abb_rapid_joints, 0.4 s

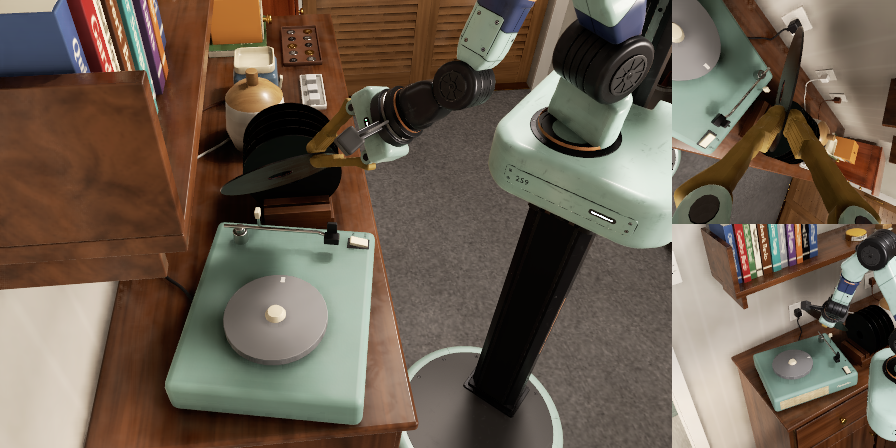R joints 25 20 139 -112 38 97, 291 -249 283, 21 -73 -65, -38 -67 63, 1. Torso joints 851. Camera 751 149 761, -55 -44 -71, -63 78 0
MoveAbsJ [25.0,19.6,139.2,-112.0,38.1,97.2], vmax, fine, tool0;
g_MoveTo 0.9;
Set_torso [850.7];

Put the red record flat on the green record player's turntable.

MoveAbsJ [8.6,41.6,139.8,-118.3,63.3,115.0], vmax, fine, tool0;
g_MoveTo 0.0;
